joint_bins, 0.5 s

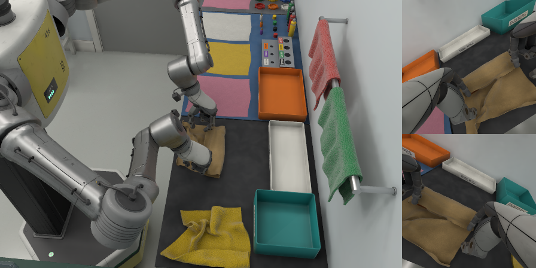R joints 67 45 -97 123 33 -71 116, 532 -61 32, -18 16 -97, 97 -10 -20, 17, tips 15 27 134, 17 74 135, 7 47 80, -11 44 71. L joints 74 51 -92 108 -128 56 -92, 535 101 36, -21 -13 -97, -98 5 21, 17, tips 15 -28 134, 16 -74 135, 7 -47 80, -11 -43 71. Torso joints 703. Base. Camera 608 -766 1036, -5 64 -77, 100 7 0

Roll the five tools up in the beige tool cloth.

129 126 124 131 125 126 134 42 128 128 128 128 128 128 128 128 128 128 128 128 126 129 128 133 123 130 133 41 128 128 128 128 128 128 128 128 128 128 128 128 128 128 128 128
